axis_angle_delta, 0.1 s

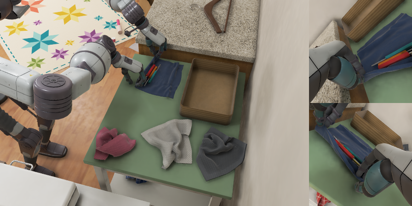R 659 139 22, 4 1 -100, 99 11 4, 17, tips 21 39 153, 30 77 155, 6 76 154. L 721 332 58, -5 17 -99, -100 4 5, 0, tips 20 -53 152, 30 -70 155, 6 -66 153. Camera 1004 -855 1079, -16 63 -76, 97 23 -1

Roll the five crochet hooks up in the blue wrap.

right position: 0.1 0.0 0.0; gripper: 1.5; thumb: 0.0 0.1 0.0; index: 0.0 -0.2 -0.1; middle: 0.0 -0.1 0.0
left position: 0.0 0.0 0.0; thumb: 0.2 -0.6 -0.2; index: 0.0 0.8 -0.3; middle: 0.0 0.0 0.0
